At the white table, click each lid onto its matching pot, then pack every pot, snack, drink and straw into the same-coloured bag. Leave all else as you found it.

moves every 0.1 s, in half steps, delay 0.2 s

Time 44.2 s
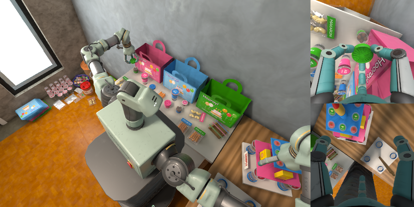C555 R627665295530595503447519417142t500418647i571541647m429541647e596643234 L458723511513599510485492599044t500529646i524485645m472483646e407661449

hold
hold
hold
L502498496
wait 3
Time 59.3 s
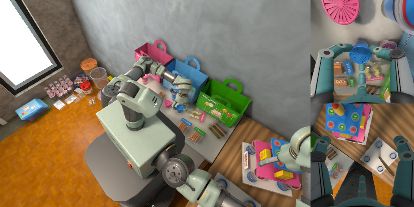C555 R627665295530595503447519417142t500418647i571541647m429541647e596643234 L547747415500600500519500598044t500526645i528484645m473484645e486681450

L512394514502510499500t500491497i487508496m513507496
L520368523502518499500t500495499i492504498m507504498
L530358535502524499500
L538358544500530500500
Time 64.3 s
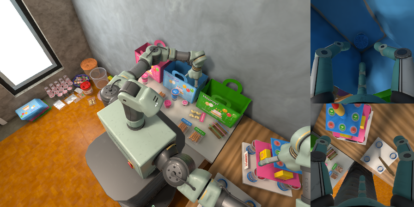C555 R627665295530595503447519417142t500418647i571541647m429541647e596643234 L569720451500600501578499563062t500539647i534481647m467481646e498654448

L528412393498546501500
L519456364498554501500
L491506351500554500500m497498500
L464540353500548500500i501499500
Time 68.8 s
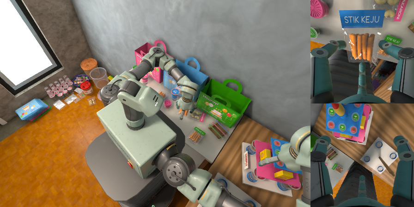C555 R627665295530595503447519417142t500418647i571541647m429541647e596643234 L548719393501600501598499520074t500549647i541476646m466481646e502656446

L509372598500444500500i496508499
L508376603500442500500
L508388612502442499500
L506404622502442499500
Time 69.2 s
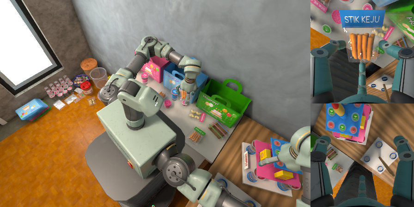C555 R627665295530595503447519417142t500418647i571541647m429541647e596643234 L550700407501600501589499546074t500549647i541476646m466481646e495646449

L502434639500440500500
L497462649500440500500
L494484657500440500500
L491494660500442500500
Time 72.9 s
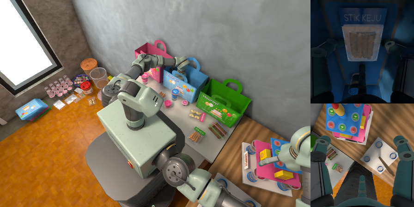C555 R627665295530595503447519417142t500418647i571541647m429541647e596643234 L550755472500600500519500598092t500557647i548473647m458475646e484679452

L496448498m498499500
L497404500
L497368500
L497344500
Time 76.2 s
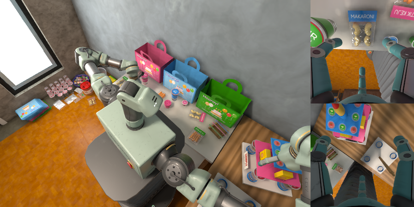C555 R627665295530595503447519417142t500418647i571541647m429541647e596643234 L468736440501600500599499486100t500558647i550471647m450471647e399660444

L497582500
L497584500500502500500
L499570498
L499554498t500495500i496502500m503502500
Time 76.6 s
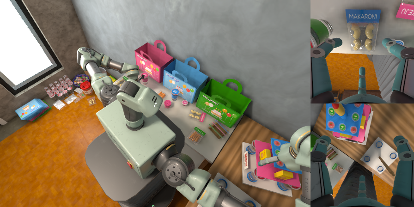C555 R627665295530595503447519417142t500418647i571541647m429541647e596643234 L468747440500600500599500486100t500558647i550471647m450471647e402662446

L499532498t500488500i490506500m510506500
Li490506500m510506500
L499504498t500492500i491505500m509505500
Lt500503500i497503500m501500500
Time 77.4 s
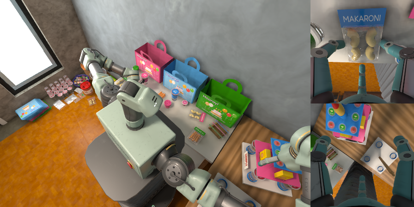C555 R627665295530595503447519417142t500418647i571541647m429541647e596643234 L468755440501600500599499486083t500553646i542475647m460477647e405664448

L502482499500498500500t500491499i494507499m504503499
L509452498500496500500t500493500
L527416500500488500500i495508499
L551390506500476500500
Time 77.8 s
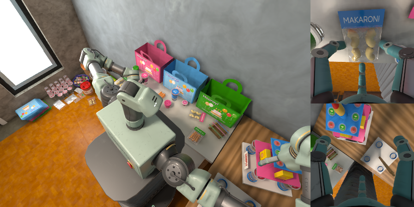C555 R627665295530595503447519417142t500418647i571541647m429541647e596643234 L468754440500600500599500486076t500550646i540475647m466480646e405664448

L573378516500464500500
L586376528500454500500e570466540
Re501500502 L594378537500446500500e582458542
L598380545500442500500
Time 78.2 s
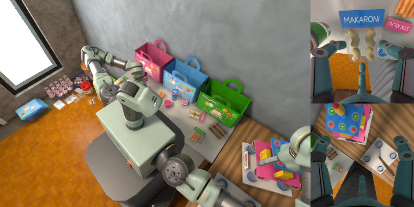C555 R627665295531595503447519417142t500418647i571541647m429541647e596643234 L476737442501600500600499500075t500550647i541476646m466481646e407661449

L598384547498440501500
L599384549500438500500t500494499i495508499
L600386550500438500500
L600388550500438500500
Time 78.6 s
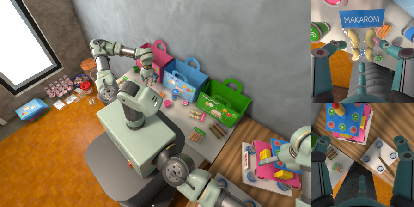C555 R627665295530595503447519417142t500418647i571541647m429541647e596643234 L493717449500600500594500533075t500550647i541476646m466481646e421654455

L603390551500438500500
L606392551500438500500
L611402551500436500500
L619412550502434499500
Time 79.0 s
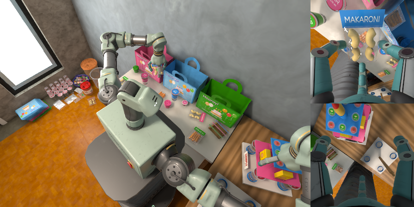C555 R627665295530595503447519417142t500418647i571541647m429541647e596643234 L510699457500600500577500564074t500549646i541476646m466481646e437646459

L627436551502434499500
L634464550502434499500
L627498545503438500500
L610530537503448500500
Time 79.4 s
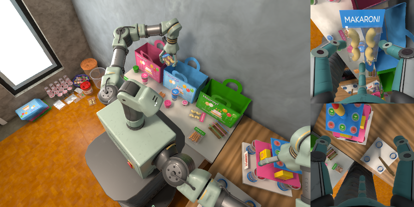C555 R627665295530595503447519417142t500418647i571541647m429541647e596643234 L533685466500600499544500590074t500549646i541477646m466481646e464637457

L578550528503462500500
L544558517502478499500
L516548510
L503530503
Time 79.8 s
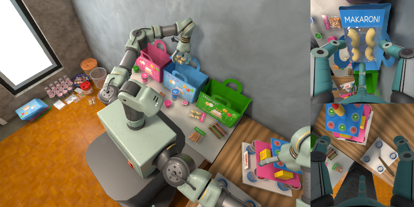C555 R627665295530595503447519417142t500418647i571541647m429541647e596643234 L549692471499600500520500598074t500549646i541477646m466481646e481640454

L498512501
hold
hold
hold
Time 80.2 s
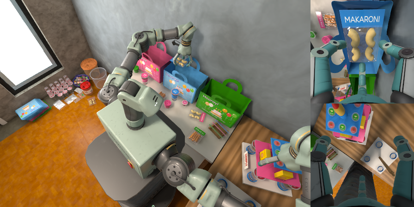C555 R627665295531595503447519417142t500418647i571541647m429541647e596643234 L550696472500600500519500598074t500549646i541477646m466481646e481643454

L497528500
L497562500
L494602500
L494626500500498500500
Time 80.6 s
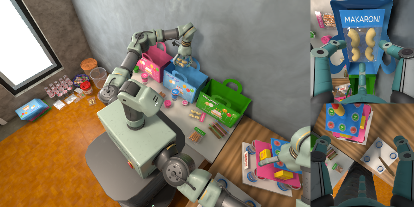C555 R627665295530595503447519417142t500418647i571541647m429541647e596643234 L550698472500600501519499598074t500549646i541477646m466481646e481644454

L496640498
L499642498
L499638498
L497632500
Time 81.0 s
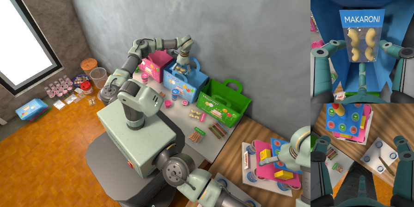C555 R627665295530595503447519417142t500418647i571541647m429541647e596643234 L550718472500600500518500598074t500549646i541477646m466481646e481655456

L496616498
L496598498
L496570498
L497548500t500496500i496506500
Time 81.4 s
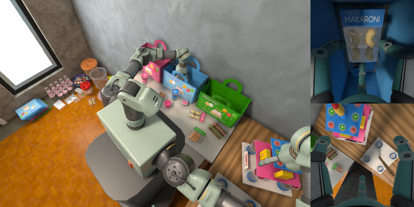C555 R627665295530595503447519417142t500418647i571541647m429541647e596643234 L550742472500600500518500598074t500549646i541477646m466481646e482671454

L497528500t500499500i499502500
Lt500501500i501500500m499500500
L497504500t500502500i502499500m498499500
Lt500503500i503498500m496498500
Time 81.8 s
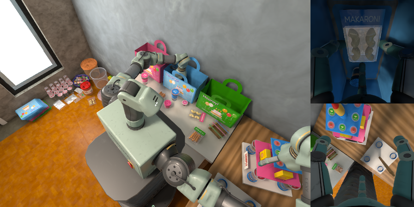C555 R627665295530595503447519417142t500418647i571541647m429541647e596643234 L550749472500600500518500598075t500550646i542476647m466481646e483675453

Lt500504500i503498500m496497500
Lt500508500i507496500m487492501
Lt500505500i505497500
Lt500501500i503498500
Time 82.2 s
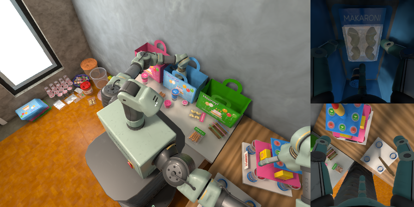C555 R627665295530595503447519417142t500418647i571541647m429541647e596643234 L550749472500600501518499598084t500554646i545474647m462478646e483675453

L497484500
L497454500
L497416500
L497380500
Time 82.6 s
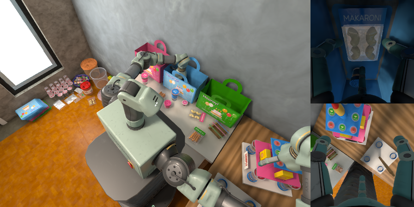C555 R627665295530595503447519417142t500418647i571541647m429541647e596643234 L550748472500600501518499598097t500557646i549472647m452472647e483675453

L497354500
L497342500
L494338500t500492500i494503500m506503500
L489340502499504498500t500487500i490506500m510506500
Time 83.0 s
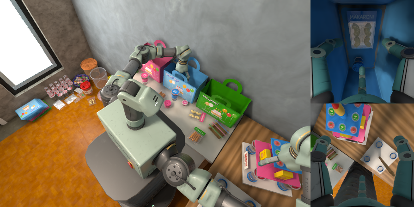C555 R627665295530595503447519417142t500418647i571541647m429541647e596643234 L550729472500600501518499598097t500557646i549472647m452472647e481665455

L492342499499508498500t500488500i490506500m510506500
L505348485500518497500t500489500i490506500m510506500
L528364459502524496500t500489500i490506500m510506500
L554396426502530493500t500488500i489506500m510506500
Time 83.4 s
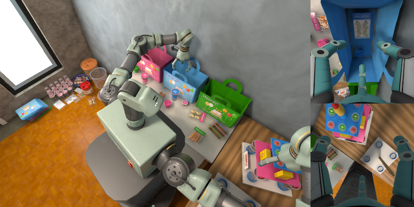C555 R627665295530595503447519417142t500418647i571541647m429541647e596643234 L549703472501600501521499598074t500544647i540477647m461477647e480649456

L573428398502530493500t500488500i489506500m511506500
L584456381502528493500t500488500i489506500m511506500
L586474371501526492500
L582486366501524492500t500496499i495503498m505503498
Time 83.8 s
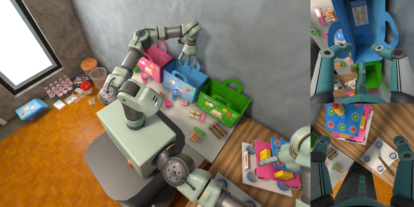C555 R627665295530595503447519417142t500418647i571541647m429541647e596643234 L558686460505600501536497593046t500530647i527484647m473484647e485638452

L581490365501524492500t500498500i498501500m502501500
L580494363502522493500i498501499m502501499
L581494362502522493500t500495498i494503498m505503498
L580496363503522492500t500499500i500501500m500500501
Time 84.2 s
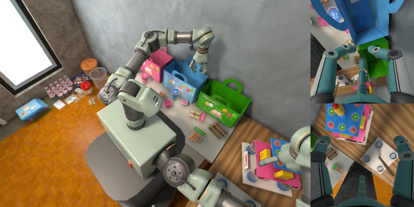C555 R627665295530595503447519417142t500418647i571541647m429541647e596643234 L573684438509600501549495587032t500523646i521488646m479488646e496636446

L580496363503522492500t500498499i497502499m503502499
L580496363503522492500t500501501i502499501m499499501e589510422
L578496365502522493500t500499500i499500500m501501500
L578496365502520493500t500496499i495503499m505503499
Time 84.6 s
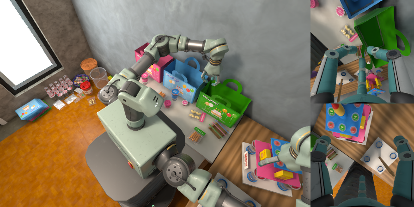C555 R627665295530595503447519417142t500418647i571541647m429541647e596643234 L586683415513599502559491580026t500521646i518490645m482489646e510635436

L575496370503520492500t500501500i501500500m499500500
L566496381503518492500t500502501i501499501m499499501
L556496397503516492500
L543496419502512493500
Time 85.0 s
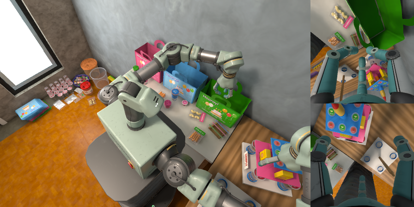C555 R627665295530595503447519417142t500418647i571541647m429541647e596643234 L600683393517599502568487572023t500520646i517490645m483490645e524636421

L532498443502510496500
L516498467
hold
hold
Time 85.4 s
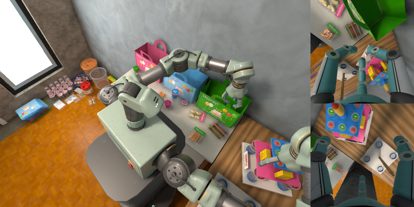C555 R627665295530595503447519417142t500418647i571541647m429541647e596643234 L607683379520598502572485567027t500522647i519489646m482489647e531636409

hold
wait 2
B500502497
B502510484
B504520467
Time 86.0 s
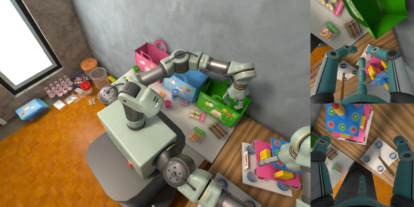C555 R627665295530595503447519417142t500418647i571541647m429541647e596643234 L608683378520598501573484567027t500522647i519489646m482489647e532636407

B506528455
B505528456
B504520468
hold
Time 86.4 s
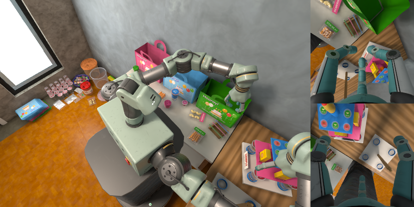C555 R621666289530595500440519422142t500418647i571541647m429541647e585643231 L609683374520598500578484561027t500522647i519489646m482489647e535636409

hold
hold
hold
hold
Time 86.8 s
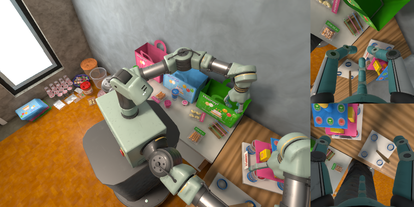C555 R616665287531595498436519425142t500418647i571541647m429541647e577644230 L608683372520598498581484556027t500522647i519489646m482489647e538636409

hold
hold
hold
hold
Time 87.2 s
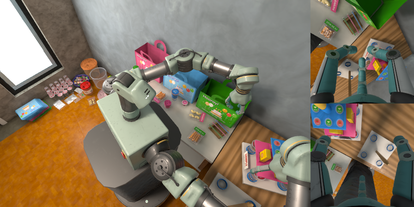C555 R616665286531595499436519425142t500418647i571541647m429541647e577643230 L608683371520598499581484556027t500522647i519489646m482489647e537636410

hold
hold
hold
hold
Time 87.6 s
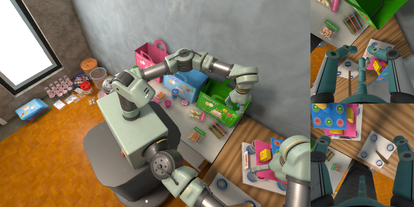C555 R617665286530595499436519425142t500418647i571541647m429541647e577643230 L609683371520598499581484556027t500522647i519489646m482489647e538636409

L493526501502500499500
L490560498504500499500
L487598498507498499500
L486622496510498499500
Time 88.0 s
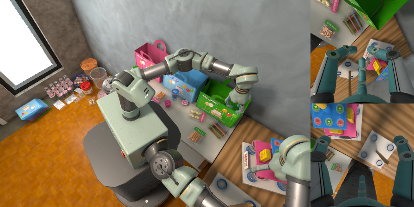C555 R616665286531595499436519425142t500418647i571541647m429541647e577643230 L608684371520598499581484556027t500522647i519489646m482489647e537636410

L485636498511498498500
L485642498511498498500
L486640499511498498500
L487636501511500498500
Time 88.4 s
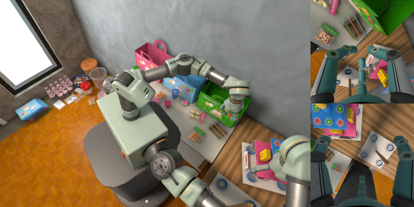C555 R616665286530595499436519425142t500418647i571541647m429541647e577643230 L607702371520598504581481556027t500522647i519489646m482489647e539647412

L490622504510500499500
L491608505510500499500
L494584505507500499500
L495564504
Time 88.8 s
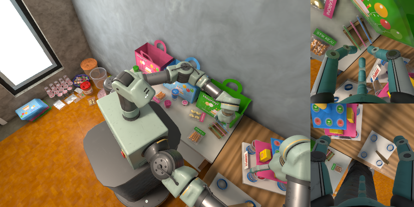C555 R616665286530595499436519425142t500418647i571541647m429541647e577643230 L605726371521597511580476555027t500522647i519489646m482489647e540660411

L497538503504500499500
hold
hold
hold
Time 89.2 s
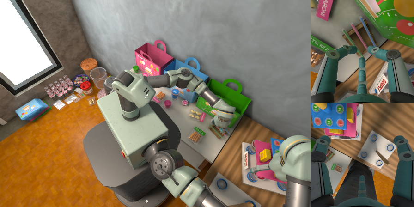C555 R616665286530595499436519425142t500418647i571541647m429541647e577643230 L605738372521597514580474554027t500522647i519489646m482489647e540668410

hold
hold
hold
L496496501
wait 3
L502520506
L508544509
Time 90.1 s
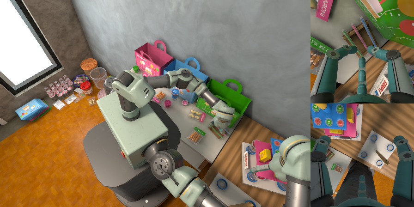C555 R616665286530595499436519425142t500418647i571541647m429541647e577643230 L605739372522597515580474554027t500522647i519489646m482489647e540668409

L511562512
L509564511
L508552509
L505538506
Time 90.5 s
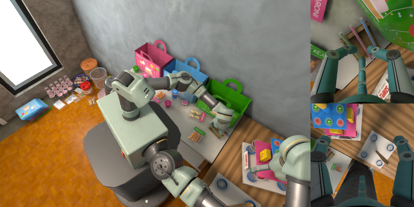C555 R616665286531595499436519425142t500418647i571541647m429541647e577643230 L607746374521597515580474554027t500522647i519489646m482489647e540672408

L503522503
Lt500496500i497502500m503502500
L498502501t500495500m504503500
Lt500495500i496502500m504503500
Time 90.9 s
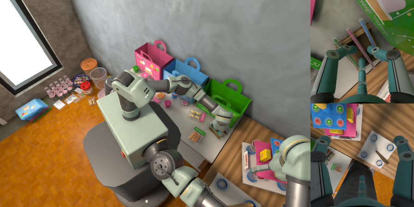C555 R616665286530595499436519425142t500418647i571541647m429541647e577643230 L608753375522597515580474554027t500522647i518489646m482489647e539677405

L497500503t500495500i496502500m504503500
Lt500495500i496502500m505502500
L496498501t500495500i496503500m505502500
Lt500499500i496503500m505503500
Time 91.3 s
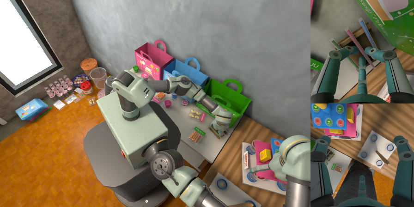C555 R616665286531595499436519425142t500418647i571541647m429541647e577643230 L608753375522597515580474554015t500515647i514491646m486492647e539678405

Lt500500499i496503500m500500499
Li495503500
Li495503499
Li495504499
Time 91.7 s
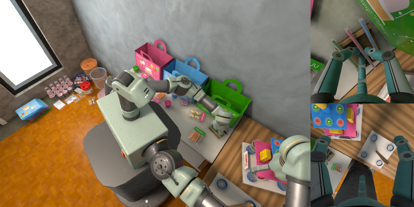C555 R616665286530595499436519425142t500418647i571541647m429541647e577643230 L608753375522597515580474554010t500515647i511493647m490493647e539678405

Li496503499m499500500
Lt500496498i496503497m504503498
L493480498t500494498i496504497m505504498
L483448496498498501500e500476516
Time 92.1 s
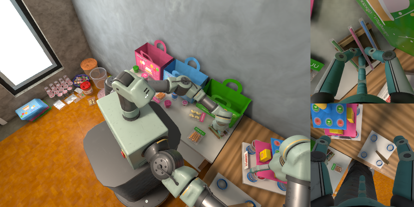C555 R616665286530595499436519425142t500418647i571541647m429541647e577643230 L608753375522597515580474554008t500515647i507495647m489493646e539678405

L466414506497494500500m502502499
L444390528494486500500t500496498
L424382553494480500500
L412384572492474499500
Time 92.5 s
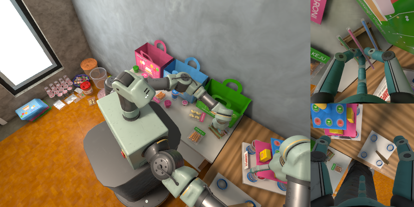C555 R616665286530595499436519425142t500418647i571541647m429541647e577643230 L604743375521597514578474557005t500514647i506495646m491494645e538672412

L405392586490470501500
L403398593490468504500
L404402597490468504500
L407404600490468504500i498505498m501502499
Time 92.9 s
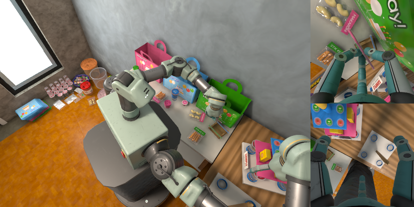C555 R616665286531595499436519425142t500418647i571541647m429541647e577643230 L592727387520597513570477568005t500514646i506495646m491494645e533662427

L410404606490466504500
L412406609490466504500
L416406611491466502500
L418408612493468504500
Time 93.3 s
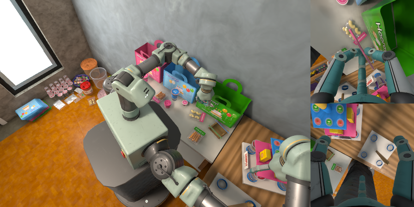C555 R616665286530595499436519425142t500418647i571541647m429541647e577644230 L577711403516598511556482581005t500514646i506496646m491494645e520653445

L419410614493468504500
L419412617491468505500
L419420619493466504500
L415430625493466504500
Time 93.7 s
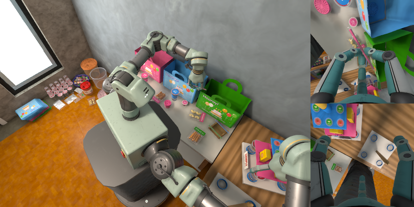C555 R616665286530595499436519425142t500418647i571541647m429541647e577644230 L564696422513599509540487591005t500514646i506496646m491494645e503644459

L414444629493466504500
L411460632493468504500
L411476635494468505500
L410486637494468505500
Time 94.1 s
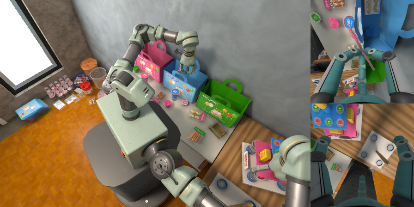C555 R616665286530595499436519425142t500418647i571541647m429541647e577644230 L551685443509599506522492597005t500514646i506496646m491494645e484638467

L410492640494468505500t500495498m500503499
L410496640495468504500
L410498640495468504500
L412500639495468504500
